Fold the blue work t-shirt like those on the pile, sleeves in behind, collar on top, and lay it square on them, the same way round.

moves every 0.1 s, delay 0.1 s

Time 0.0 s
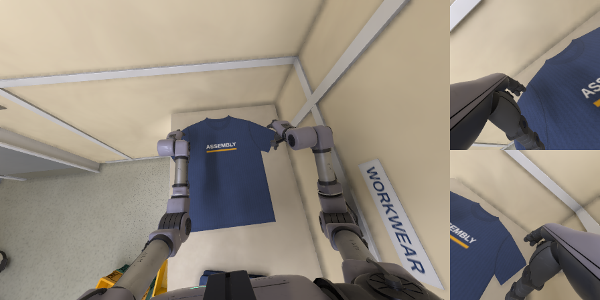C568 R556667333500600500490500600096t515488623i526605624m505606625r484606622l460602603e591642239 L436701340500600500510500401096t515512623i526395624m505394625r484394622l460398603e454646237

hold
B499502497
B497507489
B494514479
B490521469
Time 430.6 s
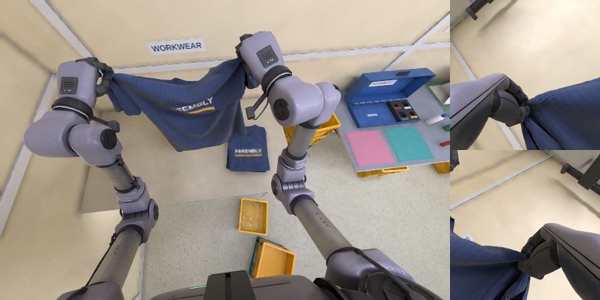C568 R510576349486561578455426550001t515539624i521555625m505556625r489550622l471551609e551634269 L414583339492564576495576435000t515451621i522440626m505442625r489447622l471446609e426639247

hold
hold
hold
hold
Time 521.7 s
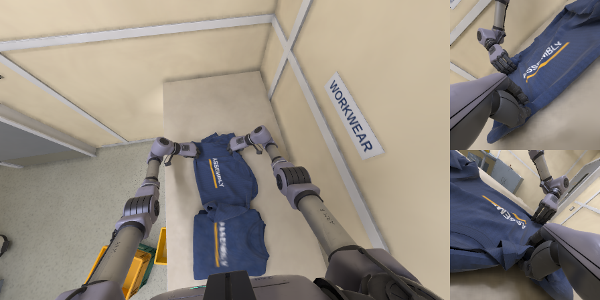C568 R511715331483599498402483489001t515541622i521557624m505558624r488557622l470556609e555630273 L452714324509599506401510489000t517454621i522440626m505443625r489449622l471448609e427638250

Rt506536478i498479491l500499500
Rm500489496r500497499l500499500
Ri498478490r500497499l500498500
Rt506537478m500488495r500496499
Rr501493497
R499503498t506538477i498478489r501493497l500499500
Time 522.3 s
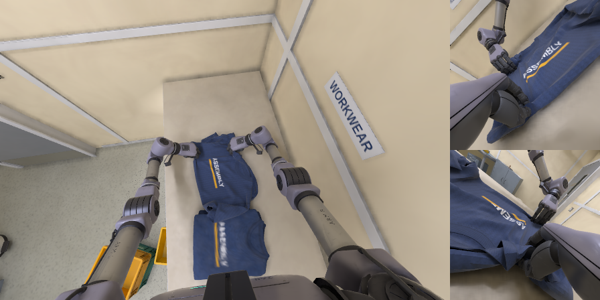C568 R511715331483598498402482489001t515541622i521556625m505558625r489555622l470554609e555631273 L452714324509599506401510489000t517454621i522440626m505443625r489449622l471448609e427638250

Ri498477489m500487494r501493497
Rl500499500
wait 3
R499497498501500500500 L499495499501500499500
R499491497503501500500 L499490499502500498500
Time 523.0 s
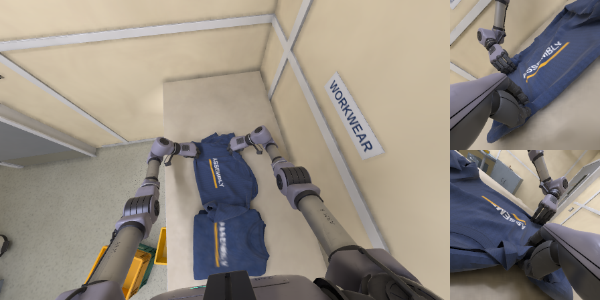C568 R511715331483598498402482489001t515541623i521557625m505557624r489553621l471553609e555631273 L452714324509599506401510489000t517454621i522440626m505443625r489449622l471448609e427638250

R500488497503501501500t506539476 L500488498502499498500
R501486499503501501500i498476488 L500487499503499498500
R500486501503501501500l500499500 L500487500503500498500
R500486500503501501500i498475488 L499488500502500499500
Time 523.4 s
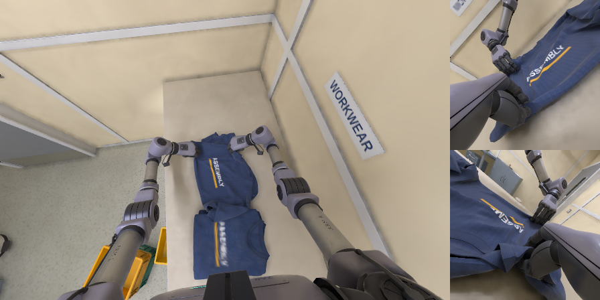C568 R511710331482598503402482489001t516542623i521558625m505557624r489551621l471553609e557638264 L452709324512599510402513489000t517454621i522440626m505443626r489449622l471448609e427640246

R500486499503500501500 L500487500502500499500
R500486499503500501500 L500487499502500498500
R500486500503501502500 L500487499503499498500
R500487500503501502500 L499488500503499498500
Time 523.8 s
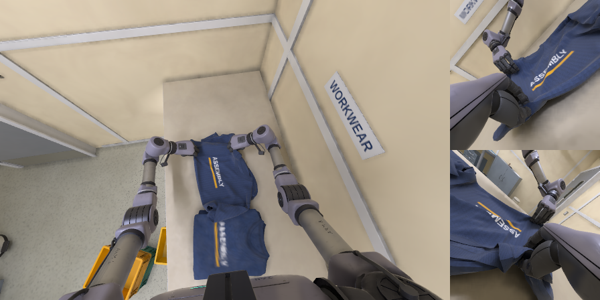C568 R510704330481598507402482489001t516542623i521558625m505557625r489551621l471552609e558642259 L452703324514598513402516489000t517454621i522440626m505443626r489449622l471448609e426642242

R501486499503500501500 L500488500502500498500
R500486499503500501500 L499487500502500498500
R500486500503501501500 L499487499503500498500
R500488499503501501500 L500488499
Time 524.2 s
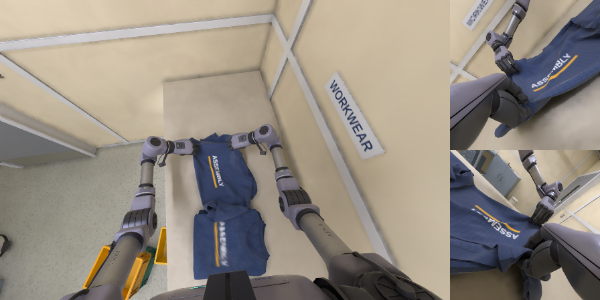C568 R510697330479597512403480489001t516542623i521558625m505557624r489551621l471552609e559644255 L451698324517597517402519489000t517454621i522440626m505443626r489449622l471448609e425643240

R500493500 L500493500501500499500
R500497501
L500500500
hold
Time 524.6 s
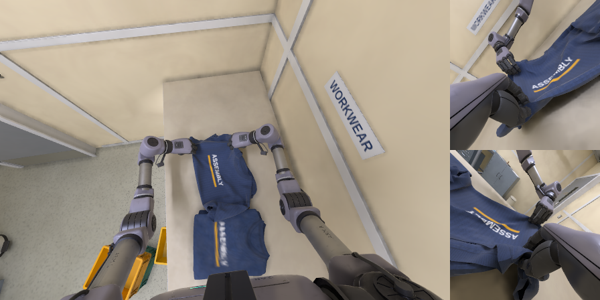C568 R510694330478596515403480489001t516542623i521558625m505557624r489551621l471552609e560645253 L451694324518596519403521490000t517454621i522440626m505443626r489449622l471448609e424644238

hold
R500500500
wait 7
R500485500502501500500 L500485500502499500500
R501470500504501500500 L500471501504499500500
R501465501505501500500 L500465501505499501500
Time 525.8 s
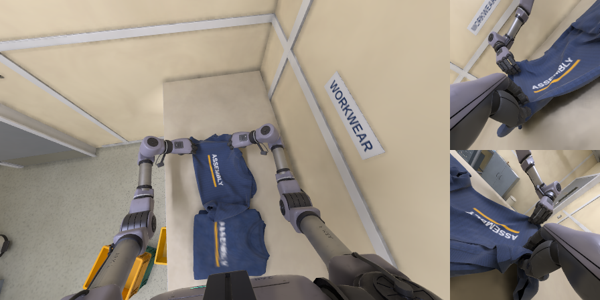C568 R510692330478596516403480489001t516542623i521558625m505557624r489551621l471552609e560645252 L452692324518596520403521489000t517454621i522440626m505443626r489449622l471448609e424644237

R501467501504501501500 L500467501504499501500
R501467501504501501500 L500467501504499500500
R501467502504501501500 L500467502504499500500
R500467503504501501500 L500467503504500500500
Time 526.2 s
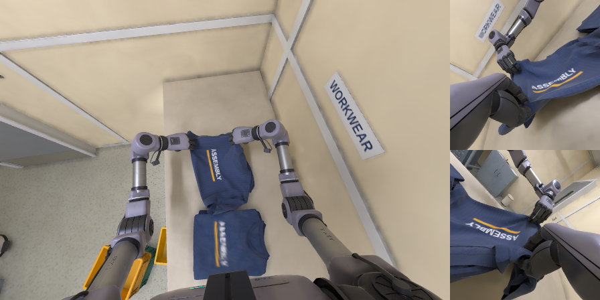C568 R511677331478595523403480490001t516542623i521558625m505557624r489551621l471552609e562646250 L452677324517595527403520489000t517454621i522440626m505443626r489449622l471448609e422645235

R500468503504501500500 L500468503505500500500
R500469503504501500500 L500469503505499500500
R501469502504501501500 L501470503504499500500
R501469503504501501500 L501470504503499500500
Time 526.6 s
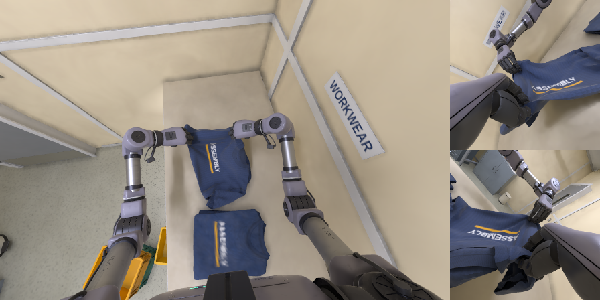C568 R511662332478593530403480490001t516542623i521558625m505557624r489551621l471552609e563645252 L452663325516593534403521490000t517454621i522440626m505443626r489449622l471448609e419644235

R501471505503501500500 L500470504503499500500
R500472505502500500500 L499471505503500500500
R500471505502500500500 L500471506503500500500
R500471506503501500500 L500472506
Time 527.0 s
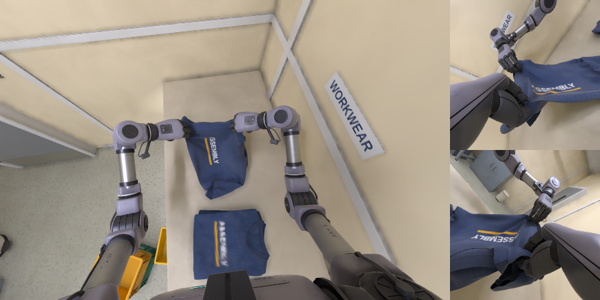C568 R511649334477591534403480490001t516542623i521558625m505557624r489551621l471552609e564643256 L452649327516591539403521490000t517454621i522440626m505443626r489449622l471448609e418641239

R500471507503501501500 L500472507502499501500
R500472508502500501500 L499472508503499501500
R500472509502500500500 L500472508503500500500
R499473509503501500500 L499472509502500500500
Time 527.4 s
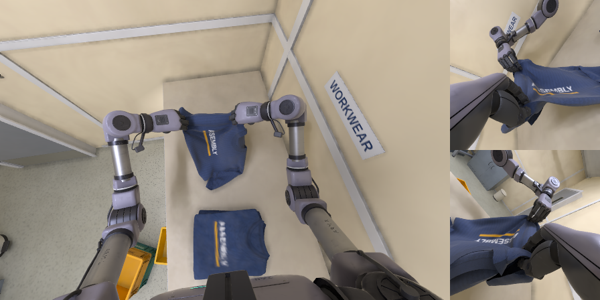C568 R511637337477590538403479490001t516542623i521558625m505557624r489551621l471552609e564639262 L452637331514590542403520490000t517454621i522440626m505443626r489449622l471448609e417638245

R499474509 L499473510502499500500
R500473509502501501500 L500474510503499500500
R500473510503501501500 L500474510503500500500
R500475510503500500500 L499475510502500500500
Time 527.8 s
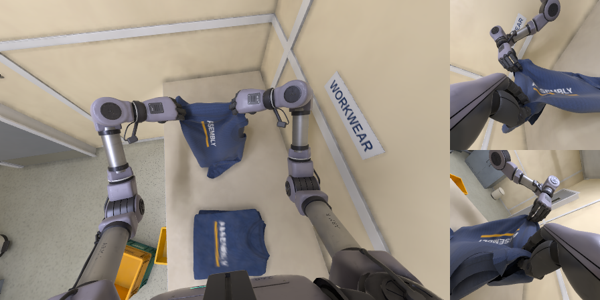C568 R511623342477588542403479490001t516542623i521558625m505557624r489551621l471552609e564633270 L452623335514588546403521490000t517454621i522440626m505443626r489449622l471448609e416632253

R499477511503500500500 L499477510502499500500
R499486507 L500486507502499500500
L500495502
R500500499
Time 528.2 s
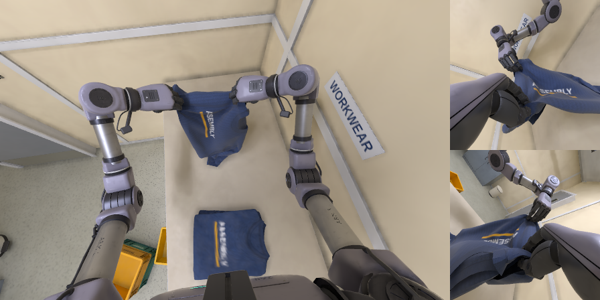C568 R511615345477586545403480489001t516542623i521558625m505557624r489551621l471552609e563630274 L451616339514586548403521490000t517454621i522440626m505443626r489448622l471448609e416628257

hold
hold
hold
hold
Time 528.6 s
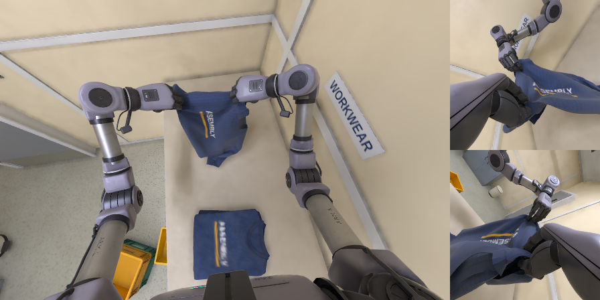C568 R511615345477586545403479490001t516542623i521558625m505557624r489551621l471552609e563629274 L451616339514586549403521490000t517454621i522440626m505443626r489448622l471448609e416628257

R500498500 L500499500
R500494500e500494500 L500494500e500494500
R500487501e500487500 L500487500e500486500
R500481501e500481500 L500481501e500481500
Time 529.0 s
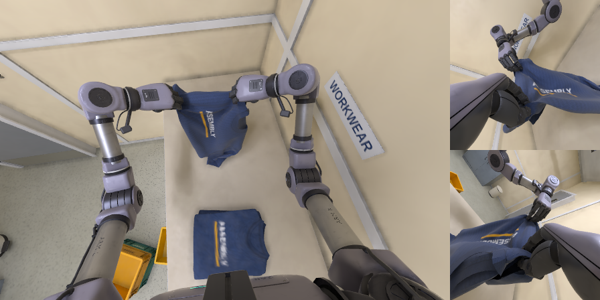C568 R511615345477586545403479490001t516542623i521558625m505557624r489551621l471552609e563629274 L451615339514586548403521490000t517454621i522440626m505443626r489448622l471448609e416628257

R500477500e500478502 L500477500e500478502
R500474500e500477502 L500474500e500476503
R500476500e500478502 L500476500e500478502
R500478500e500479501 L500478500e500479501
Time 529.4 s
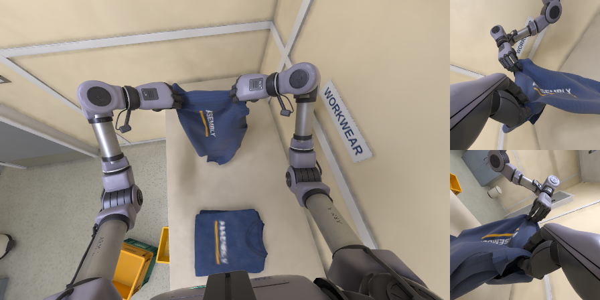C568 R511614345477586545403479490001t516542623i521558625m505557624r489551621l471552609e563629275 L451614339514586549403521490000t517454621i522440626m505443626r489448622l471448609e416628258

R501480500e500480500 L500480500e500480500
R501480500e500480500 L500480500e500479500
R500481500e500480499 L500481500e500480500
R500481500e500480500 L499480500e500480500
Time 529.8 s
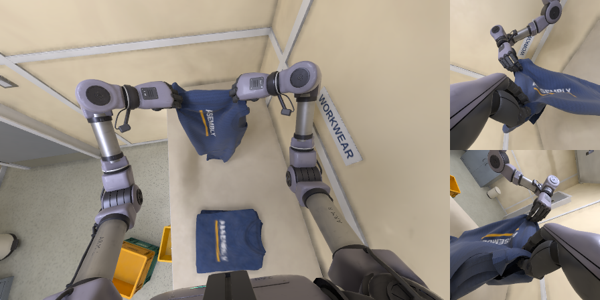C568 R511613345477586545403479490001t516542623i521558625m505557624r489551621l471552609e563628275 L451614339514586549403521490000t517454621i522440626m505443626r489448622l471448609e416628258

R500480500e500480500 L499480500e500479500
R500480500e500480500 L500481500e500480500
R500480500e500480500 L500480500e500480500
R500484500e500482498 L500483500e500481499
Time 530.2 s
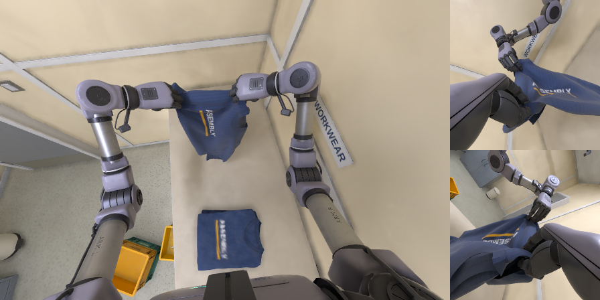C568 R511614345477586545403479490001t516542623i521558625m505557624r489551621l471552609e563628275 L451614339514586548403521490000t517454621i522440626m505443626r489448622l471448609e416627258

R500490500e500486497 L500489500e501486497
hold
hold
hold
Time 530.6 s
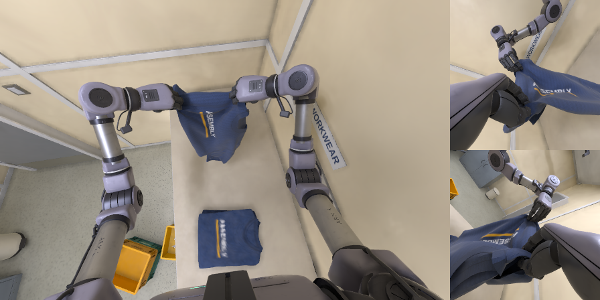C568 R511616345477586545403480489001t516542623i521558625m505557624r489551621l471552609e563630274 L451616339513586549403521490000t517454621i522440626m505443626r489448622l471448609e416628257

hold
hold
hold
hold
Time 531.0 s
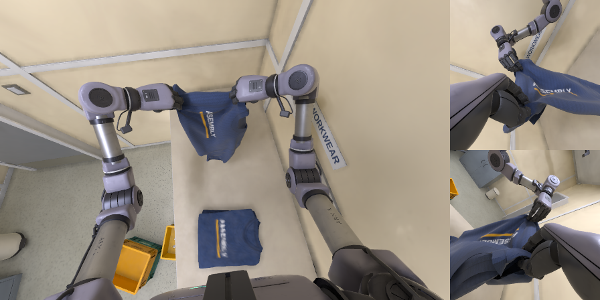C568 R511616345477586545403479490001t516542623i521558625m505557624r489551621l471552609e563630274 L451616339514586549403521490000t517454621i522440626m505443626r489448622l471448609e416628257

hold
hold
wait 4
R501499500497500502500 L498500500497502494500
R502499500495499504500 L497500500495505488500
